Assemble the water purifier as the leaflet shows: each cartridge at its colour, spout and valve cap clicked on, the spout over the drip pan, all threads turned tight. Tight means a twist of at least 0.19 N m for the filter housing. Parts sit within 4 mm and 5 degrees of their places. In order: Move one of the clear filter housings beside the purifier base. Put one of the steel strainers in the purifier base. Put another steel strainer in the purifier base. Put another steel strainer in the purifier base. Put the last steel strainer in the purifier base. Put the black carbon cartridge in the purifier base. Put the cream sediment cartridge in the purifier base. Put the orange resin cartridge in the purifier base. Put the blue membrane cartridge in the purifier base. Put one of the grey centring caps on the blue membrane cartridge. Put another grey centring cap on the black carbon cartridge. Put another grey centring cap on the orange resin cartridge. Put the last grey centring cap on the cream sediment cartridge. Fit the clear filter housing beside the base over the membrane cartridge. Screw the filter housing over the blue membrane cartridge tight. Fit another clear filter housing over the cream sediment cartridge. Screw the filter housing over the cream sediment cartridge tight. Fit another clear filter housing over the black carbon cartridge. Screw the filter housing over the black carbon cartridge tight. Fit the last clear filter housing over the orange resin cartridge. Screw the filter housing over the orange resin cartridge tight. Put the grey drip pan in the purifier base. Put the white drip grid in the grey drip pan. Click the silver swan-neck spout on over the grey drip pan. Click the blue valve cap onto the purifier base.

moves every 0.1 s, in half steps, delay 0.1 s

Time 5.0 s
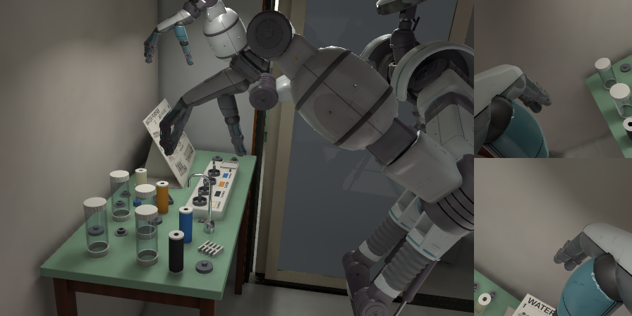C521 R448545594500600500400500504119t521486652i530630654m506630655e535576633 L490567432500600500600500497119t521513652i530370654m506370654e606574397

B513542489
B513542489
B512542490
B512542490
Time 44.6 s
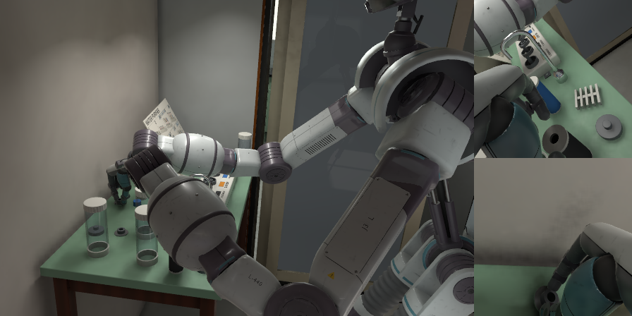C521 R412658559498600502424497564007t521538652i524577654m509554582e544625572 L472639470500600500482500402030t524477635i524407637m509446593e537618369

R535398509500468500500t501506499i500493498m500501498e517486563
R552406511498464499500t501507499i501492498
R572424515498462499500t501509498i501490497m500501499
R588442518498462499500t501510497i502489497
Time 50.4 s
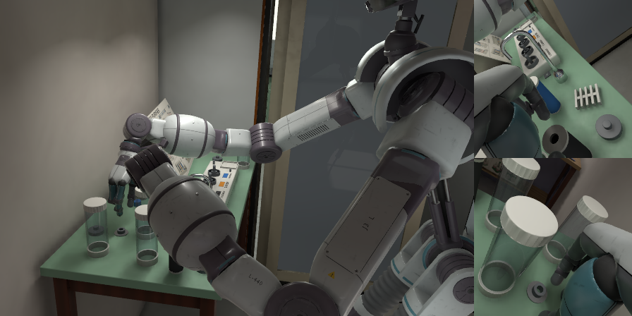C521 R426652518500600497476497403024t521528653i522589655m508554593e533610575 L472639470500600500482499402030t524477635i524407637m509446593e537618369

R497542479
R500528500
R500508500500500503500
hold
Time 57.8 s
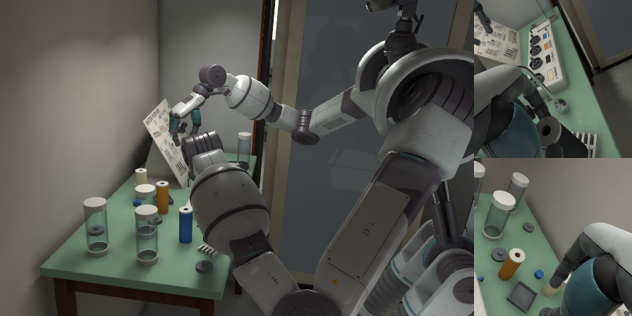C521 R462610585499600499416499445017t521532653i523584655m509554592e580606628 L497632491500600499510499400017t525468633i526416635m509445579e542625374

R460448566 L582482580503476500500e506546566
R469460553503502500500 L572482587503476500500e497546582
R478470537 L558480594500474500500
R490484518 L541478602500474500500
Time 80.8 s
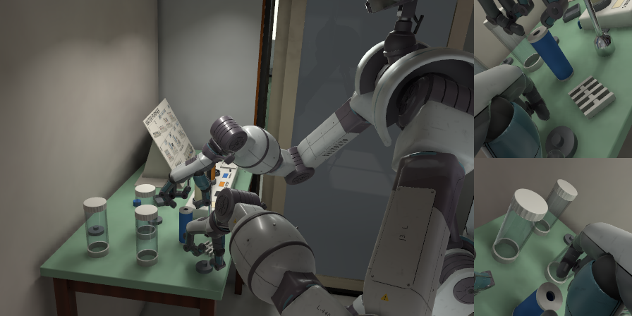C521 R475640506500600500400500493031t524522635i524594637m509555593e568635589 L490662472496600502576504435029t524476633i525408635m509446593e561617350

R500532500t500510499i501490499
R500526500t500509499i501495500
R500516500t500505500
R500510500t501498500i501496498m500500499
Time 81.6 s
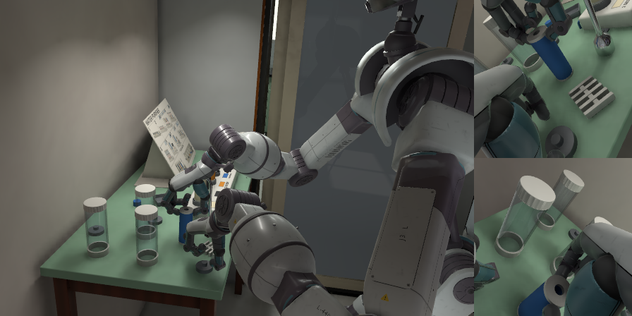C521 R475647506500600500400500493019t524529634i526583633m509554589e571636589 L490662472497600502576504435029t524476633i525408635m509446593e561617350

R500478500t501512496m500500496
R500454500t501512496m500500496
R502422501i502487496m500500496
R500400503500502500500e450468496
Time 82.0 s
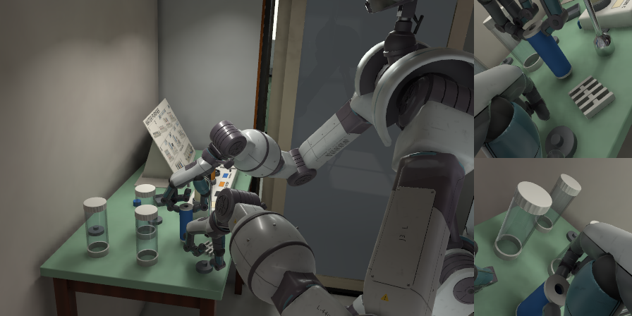C521 R475640506500600500400500493018t525531633i526583635m509554584e567634589 L490662472496600502576504435029t524476633i525408635m509446593e561617350

R502388507500504500500m500500496e440462495
R505388510501504498500e440460493
R507390514501504498500e441460491
R507386519500506500500m500502498e440450498
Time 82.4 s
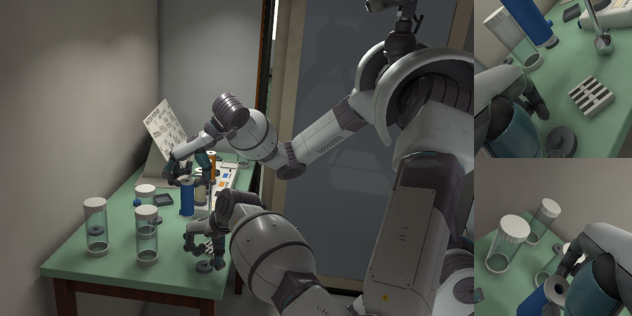C521 R476618508500600500400500495018t525531633i526583635m509554580e555626588 L490662472497600502576504435029t524476633i525408635m509446593e561617350

R510392528e441426534
R515396537501504498500e446394570
R522404554501506498500e465376600
R529420570500506497500e495374615
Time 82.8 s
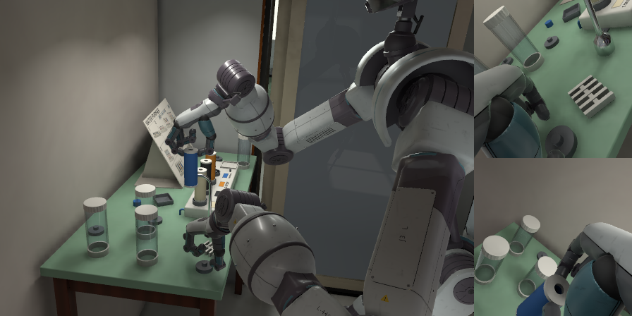C521 R478596514499600500400499498019t525531633i526583636m509556578e545607600 L490662472496600502576504435029t524476633i525408635m509446593e561617350

R537448585500506497500e532384630
R540470597498506499500e565396635
R542494604498506499500e593432619
R541508608e607468597
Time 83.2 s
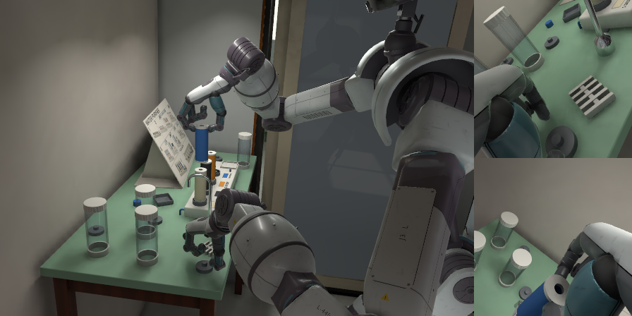C521 R486587531499600500400499503019t525531633i526583636m509556578e557588625 L490662472497600502576504435029t524476633i525408635m509446593e561617350

R537514607498504499500e613482581
R531516607498506499500e617480573
R524512609498506499500
R518514609500506497500
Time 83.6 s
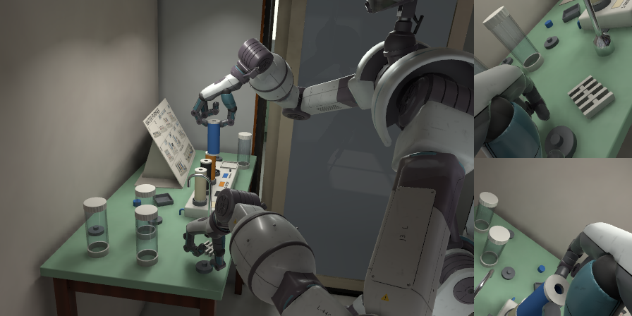C521 R493590554500600500400500506019t525531633i526583636m509556578e580583641 L490662472496600502576504435029t524476633i525408635m509446593e561617350

R513516610501506498500
R507514610500506500500e606470540
R501514610
R497516609500506500500
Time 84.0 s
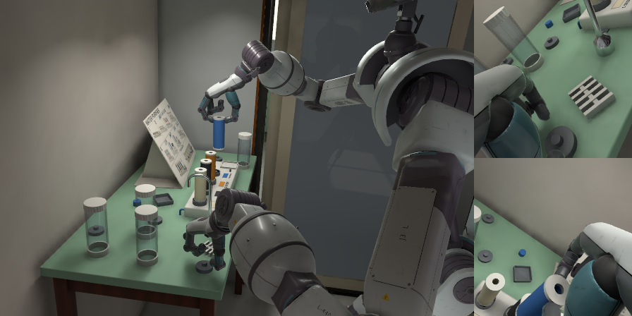C521 R495593576500600499400500510019t525531633i526583636m509556578e602576650 L490662472497600502576504435029t524476633i525408635m509446593e561617350

R491518610
R488520607500506500500
R488532604500506500500
R488546599502506501500
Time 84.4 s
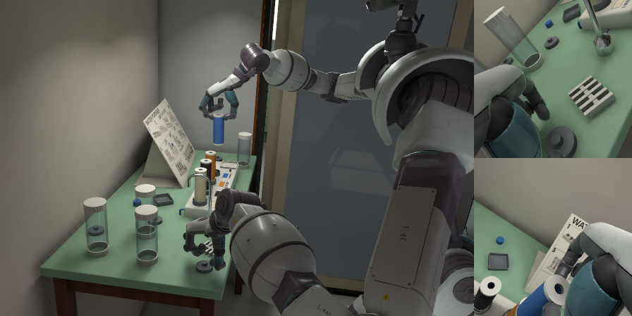C521 R493597599501600499401501513019t525531633i526583636m509556578e616568654 L490662472497600502576504435029t524476633i525408635m509446593e561617350

R490566584502506501500
R492580567
R496592544499504502500
R497590527502504501500
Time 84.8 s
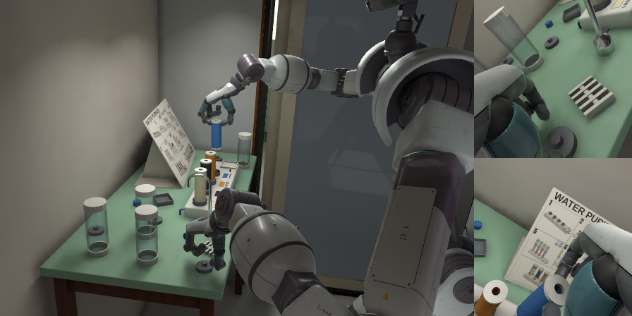C521 R491611615501600500401501517019t525531633i526583636m509556578e624566655 L490662472497600502576504435029t524476633i525408635m509446593e561617350

R499574510502504501500
R499552502t500510497
R501528498
hold
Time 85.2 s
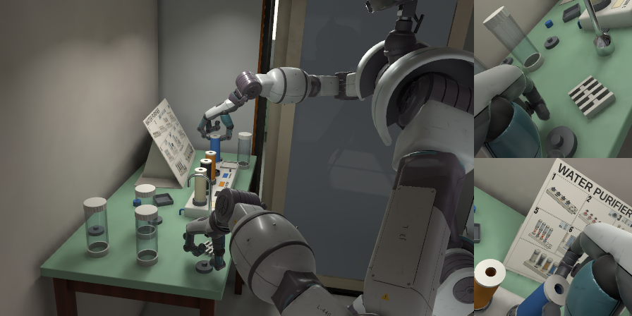C521 R491625618501600500402501519019t525531634i526583636m509556578e625569654 L490662472497600502576504435029t524476633i525408635m509446593e561617350

hold
R500500500
hold
R500500503500500503500
R500502503500500506500t500509496i502488495
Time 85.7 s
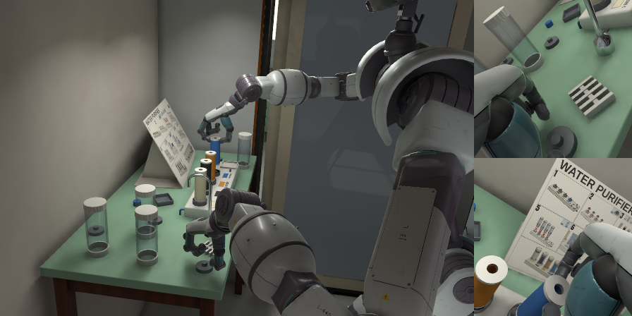C521 R491625617500600500402500519019t525531634i526583636m509556578e625568654 L490662472497600502576504435029t524476633i525408635m509446593e561617350

R502504501499500504500
R500508500
R500512500
R500518500
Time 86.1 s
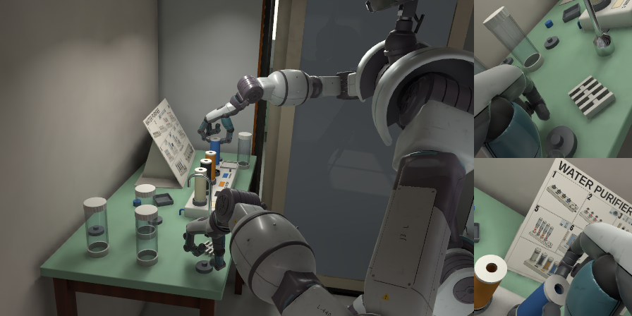C521 R491626618498600500402498519019t525531633i526583636m509556578e626568654 L490662472496600502576504435029t524476633i525408635m509446593e561617350

R500520500
R500520500e502500501
R500518500
R500516500
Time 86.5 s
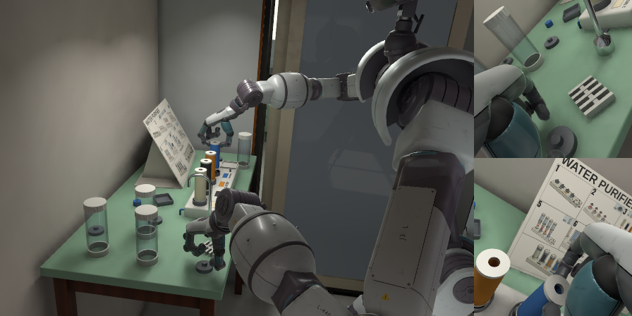C521 R491630618498600499402498519019t525531633i526583635m509556578e626568654 L490662472497600502576504435029t524476633i525408635m509446593e561617350

R500514500
R500510500
hold
hold
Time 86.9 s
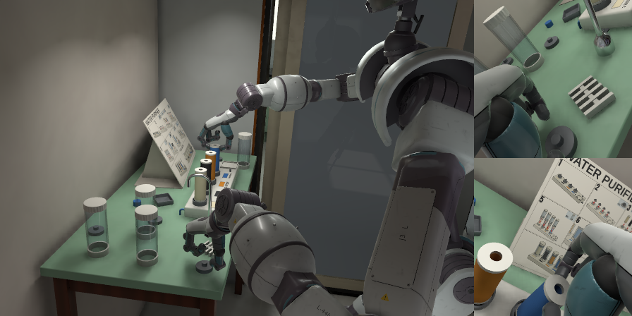C521 R491633618498600499402498519019t525531633i526583635m509556578e626569654 L490662472496600502576504435029t524476633i525408635m509446593e561617350

Rt500507497i502490496
Rt500503499i501496499
Rt500499500i500500501
R500500500i499500500
Rt500499500i500500499
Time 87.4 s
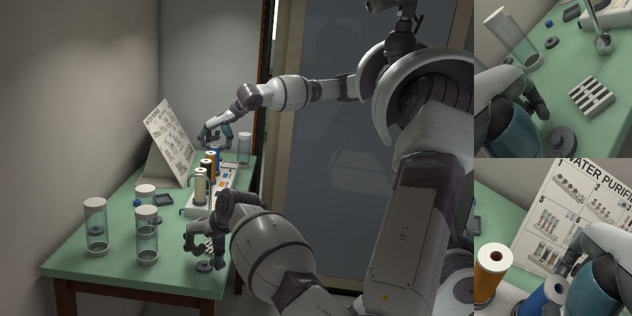C521 R491633618498600499402498519021t525530634i525585636m509556578e626569654 L490662472496600502576504435029t524476633i525408635m509446593e561617350

Rt500499499i500501499
Rt500496500i500503499
R500496500t500492501i499508499m500499504
R500476500t499492502i499508500m500498509
R499456504500502500500t499497501i499504500m500498509
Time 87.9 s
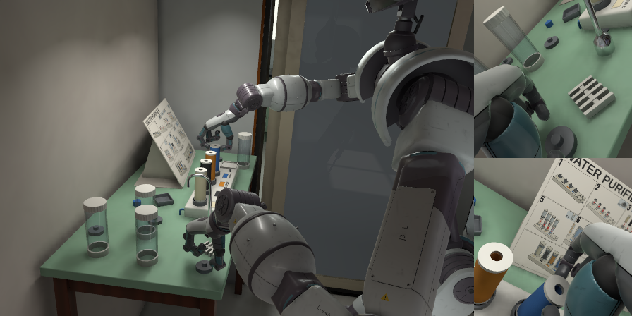C521 R491632618498600499402498519029t525524634i525590635m509555581e626568654 L490662472497600502576504435029t524476633i525408635m509446593e561617350

R500450524500512500500t500501499m500499509
R503458545500526500500t500503498i500499500m500500506
R503480564500534500500
R503504572500536500500
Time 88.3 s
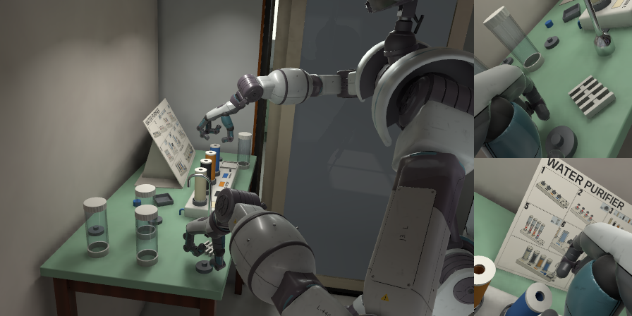C521 R491623624497600499405498530029t524523633i524593635m509554591e627564655 L490662472496600502576504435029t524476633i525408635m509446593e561617350

R502524574500536500500m500500501
R500530572503538500500
R502534571503538500500
R503536569503536500500
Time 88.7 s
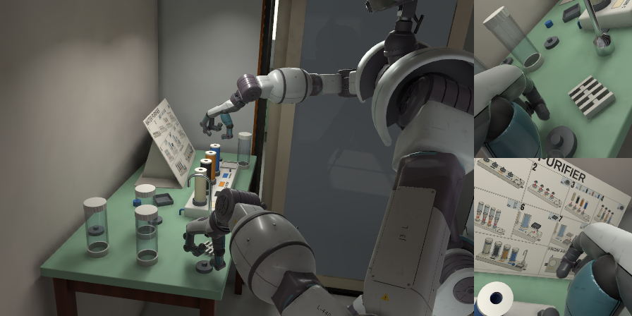C521 R492627639497600500416498554029t524524633i524592635m509554592e627566654 L490662472497600502576504435029t524476633i525408635m509446593e561617350

R503536569503536500500
R503538566503538500500
R502540568503538500500e484530494
R502540568503538500500
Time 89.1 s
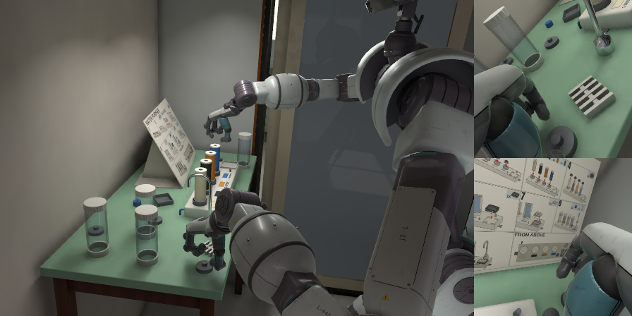C521 R492635653498600501433498574029t524524633i524592635m509554593e625572653 L490662472496600502576504435029t524476633i525408635m509446593e561617350

R500540567503536500500
R501542565503536500500
R501544565503538500500
R503546564503538500500
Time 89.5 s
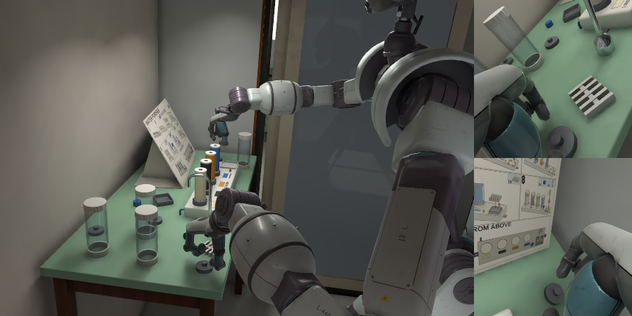C521 R493643667498600502455497589029t524524633i524592635m509554593e621579651 L490662472496600502576504435029t524476633i525408635m509446593e561617350

R501548562503538500500
R503548561503536500500
R501550554501534498500
R501550544501530498500e463536481
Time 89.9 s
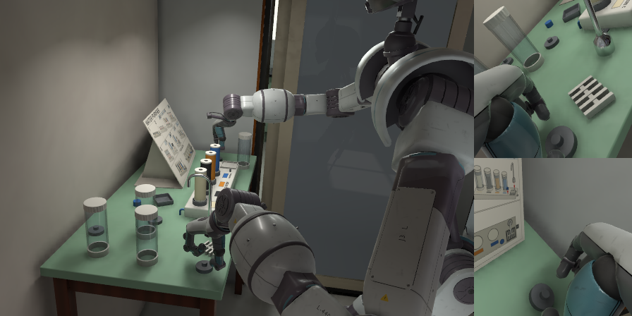C521 R493652680499600503480497598029t524524633i524592635m509554593e614588647 L490662472497600502576504435029t524476633i525408635m509446593e561617350

R499550526503520500500e472528483
R501542511503510500500
R502528501
hold
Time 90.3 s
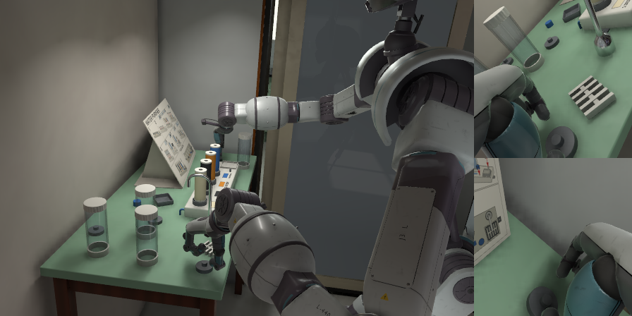C521 R493662685499600503492497600029t524524633i524592635m509554593e610593645 L490662472496600502576504435029t524476633i525408635m509446593e561617350

hold
hold
R500510500501500498500t500501500i500498500
R499518502t500505500i501495500
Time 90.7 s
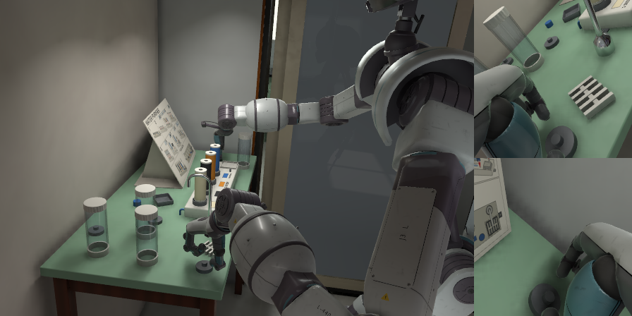C521 R493662685499600504492496600029t524524633i524592635m509554593e610593645 L490662472496600502576504435029t524476633i525408635m509446593e561617350

R499524502t500508500i501492500
R500522500t500511500i501490500
R500516497t500510500i501489500
R498508499
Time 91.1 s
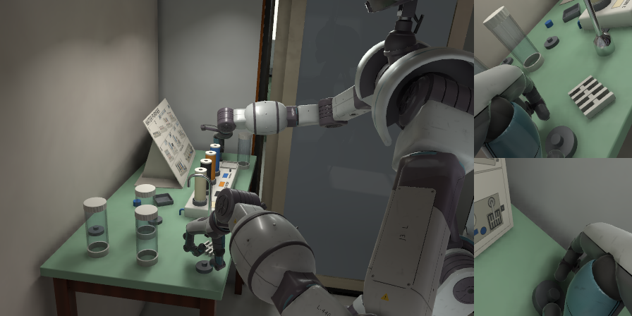C521 R493666685500600504492496600016t524533633i525584635m509554593e609595644 L490662472496600502576504435029t524476633i525408635m509446593e561617350

Rt500505501i500502500
Rt500493500i500500499
Rt500495500i500497499m500500497
Rt501498499i501492498m500499496
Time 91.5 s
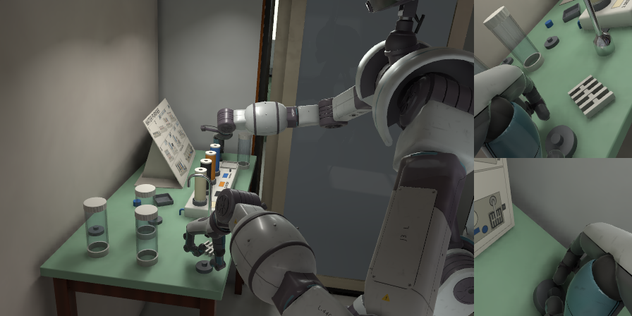C521 R493667685500600504492496600010t524537632i526580634m509554593e609595643 L490662472497600502576504435029t524476633i525408635m509446593e561617350

Rt501504499i501491498
Rt501506499i501493498m500500496
Rt501506500i501494499m500500496
Rt500505500i501494499m500500496
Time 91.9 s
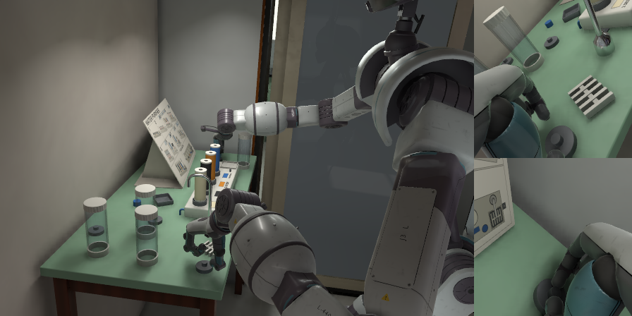C521 R493667685500600504492496600003t525539630i527571633m509553587e609595643 L490662472497600502576504435029t524476633i525408635m509446593e561617350

Rt500505500m500500496
Rt500506499i501493498m500500496
Rt500507499i501492498m500500496
Rm500501497
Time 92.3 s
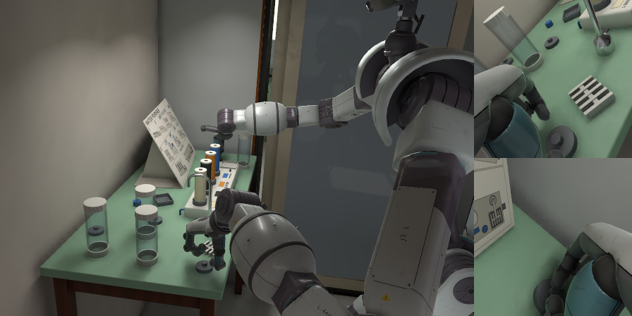C521 R493667685500600504492496600002t525540632i527571634m509553582e609595643 L490662472496600502576504435029t524476633i525408635m509446593e561617350

Rt501508498m500501498
R501504498
R501484496501498498500m500502498
R501462487500494500500
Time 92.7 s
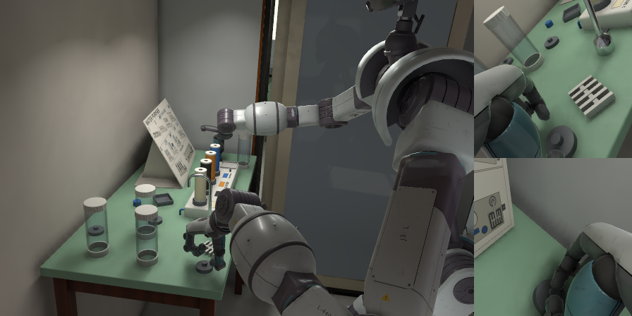C521 R493666685500600504492496600002t524540632i527570635m509554580e610595644 L490662472497600502576504435029t524476633i525408635m509446593e561617350

R498434463500484500500
R499420438500476500500e530454524
R499418419500470500500e531450525
R497424412498468499500e527454521
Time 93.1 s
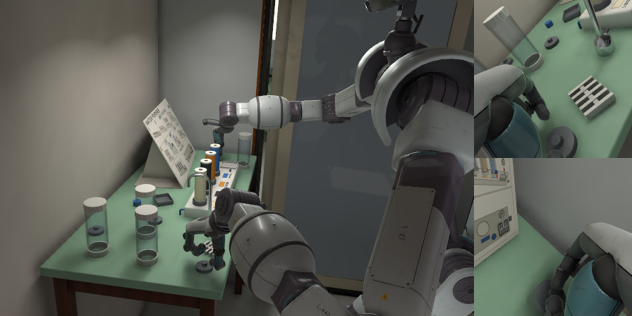C521 R493653676499600505480495598003t524540633i527570635m509556578e615587648 L490662472497600502576504435029t524476633i525408635m509446593e561617350

R497430409498468499500
R497430409498470499500
R497432407498470499500
R498432405497468500500
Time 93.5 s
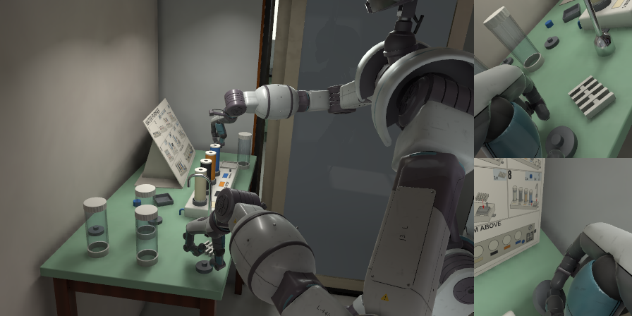C521 R492638658498600506459494591003t524540633i527570635m509556578e619580651 L490662472497600502576504435029t524476633i525408635m509446593e561617350

R497434404497468500500
R498436405497468497500
R496440401497468497500e493484505
R495448400498470499500
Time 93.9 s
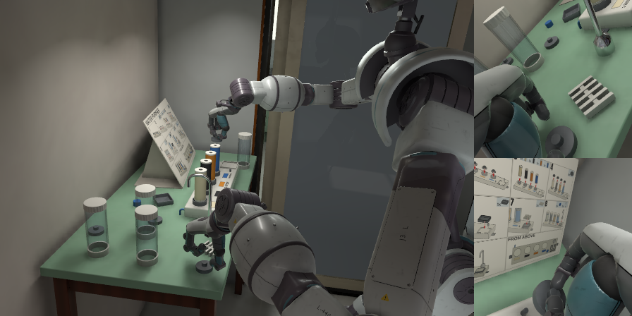C521 R492625638498600505440495580003t524540633i527570635m509556578e619576652 L490662472496600502576504435029t524476633i525408635m509446593e561617350

R495470403497470500500
R497494412497474500500
R498518445498482499500
R500532476
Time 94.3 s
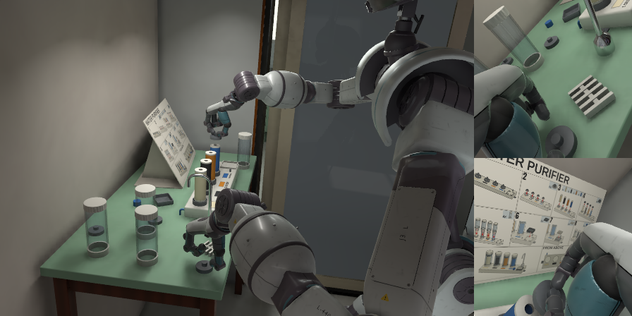C521 R491620619497600504426495567003t524540633i527570635m509556578e616579651 L490662472497600502576504435029t524476633i525408635m509446593e561617350

R500528494
hold
R500500500499500502500
hold
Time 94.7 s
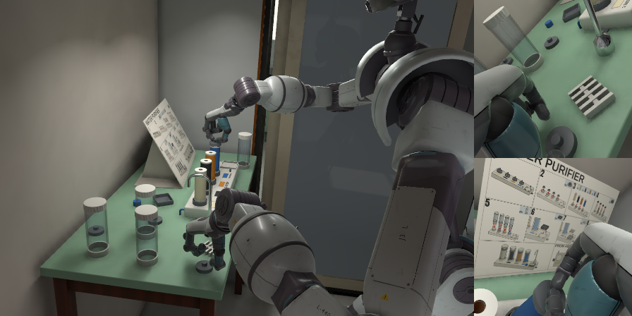C521 R491624618497600503424496565003t524540633i527570635m509556578e617580651 L490662472496600502576504435029t524476633i525408635m509446593e561617350

R500500500
R500502500
R500506503
R500508503
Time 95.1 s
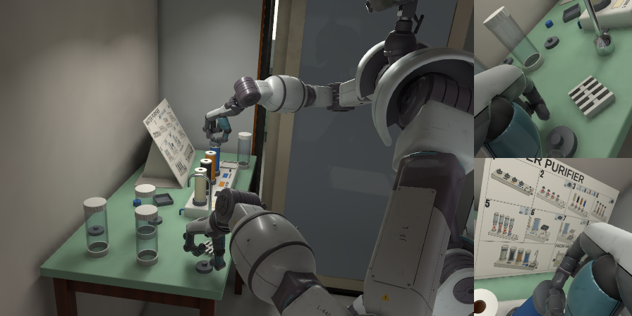C521 R491624618497600503424496565003t524540633i527570635m509556578e617580651 L490662472496600502576504435029t524476633i525408635m509446593e561617350

R500510503
R500510500
R500510500
R500510500
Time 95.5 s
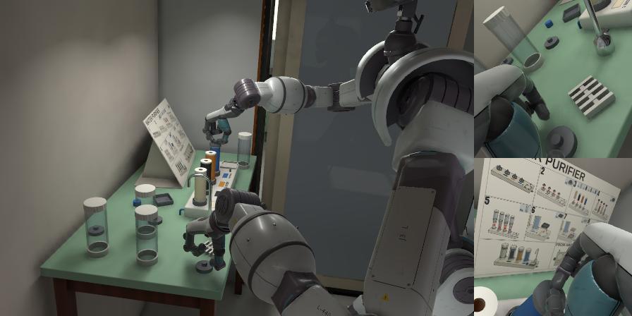C521 R491626618497600503424496565003t524540633i527570635m509556578e617580651 L490662472496600502576504435029t524476633i525408635m509446593e561617350

R500508500
hold
hold
R500500500t501504499i501496498
Rt500499500i500499500
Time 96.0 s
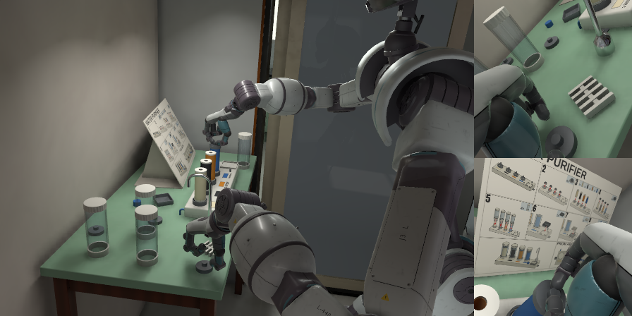C521 R491627618497600503424496565004t524539633i527570635m509556578e617580650 L490662472497600502576504435029t524476633i525408635m509446593e561617350

Ri500501500
hold
Rt500499500i500501500
R500496500i500501500
R497478497500498500500t500495500i499506499m500500501
R489460488500494500500t500491500i498513499m500499506
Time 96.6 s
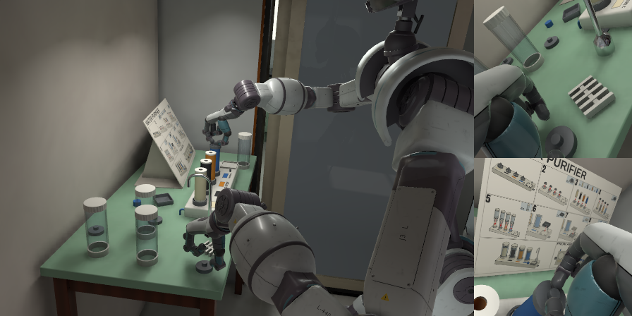C521 R491626618497600503424496565008t524537633i527573635m509556578e617580651 L490662472497600502576504435029t524476633i525408635m509446593e561617350

R468458464500482500500t501494500i499510500m500497509
R448472438500470500500t500498500m500498509e448528486
R437492423500462500500t500502500m500500507e436536479
R432506419500462500500t500503500m500501506e435540474
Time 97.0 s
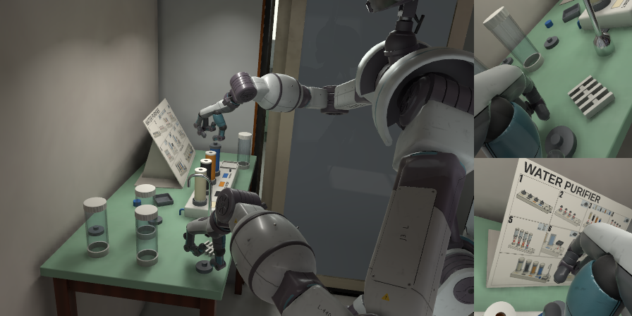C521 R482620607497600503413496550017t524531633i526583635m509554588e608585648 L490662472496600502576504435029t524476633i525408635m509446593e561617350

R432514419500460500500
R432518419499460502500
R435522419499460502500
R434526421499462502500
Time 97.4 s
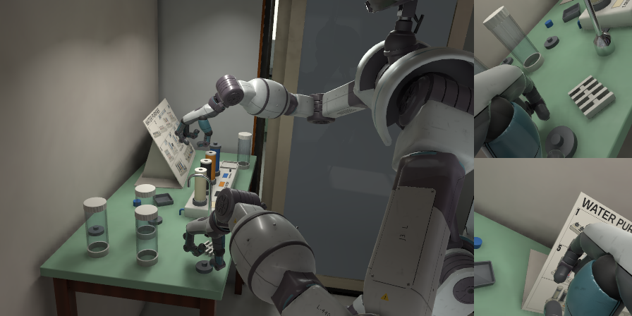C521 R468623590497600502403496523015t524533633i526583635m509555592e593593641 L490662472496600502576504435029t524476633i525408635m509446593e561617350

R434528421499462502500
R434530421499462502500
R435530422499460502500e437520463
R435532422499460502500e438516461
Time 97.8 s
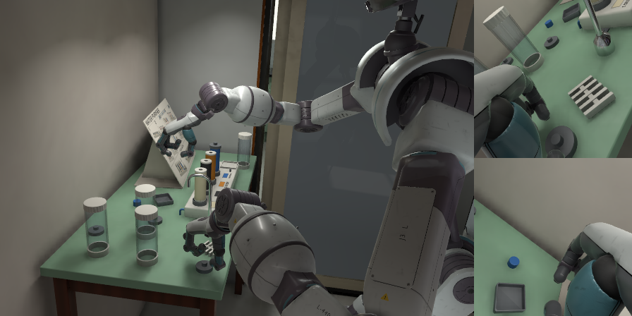C521 R455629574497600500400497496015t524533633i526583635m509555592e579599633 L490662472496600502576504435029t524476633i525408635m509446593e561617350

R435532422499462502500
R435532422499462502500
R435534422499460502500
R434532423499460502500
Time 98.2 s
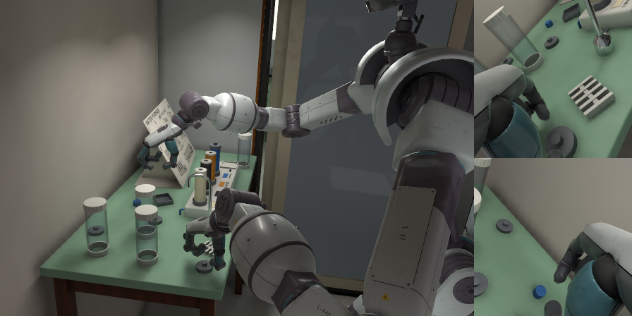C521 R441636557497600499405497468015t524533633i526583635m509555592e565602622 L490662472496600502576504435029t524476633i525408635m509446593e561617350

R435532422499462502500
R437534423499462502500
R437534423499462502500
R437536423499462502500
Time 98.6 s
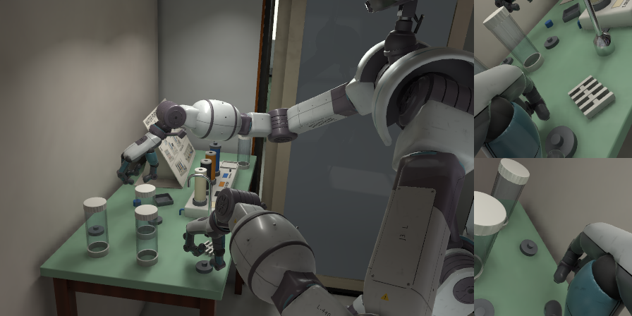C521 R428642541497600498418497443015t524533633i526583635m509555592e550603609 L490662472496600502576504435029t524476633i525408635m509446593e561617350

R434536423499462502500
R434536423499462502500
R437538423500462500500
R438540425502462501500
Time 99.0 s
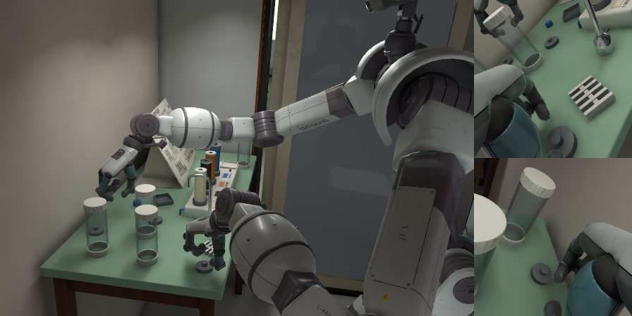C521 R415650525498600497437496423015t524533633i526583635m509555592e534602590 L490662472496600502576504436029t524476633i525408635m509446593e561617350

R443544431502464501500
R451546441500468503500
R469544462500480503500
R486540482502490501500
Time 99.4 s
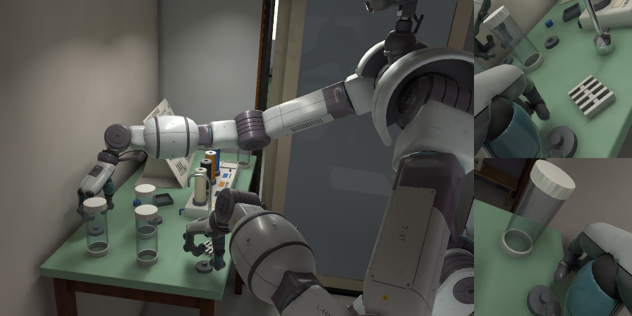C521 R405659513499600496456496411015t524533633i526583635m509555592e522597567 L490662472497600502576504436029t524476633i525408635m509446593e561617350

R497526500
hold
hold
hold
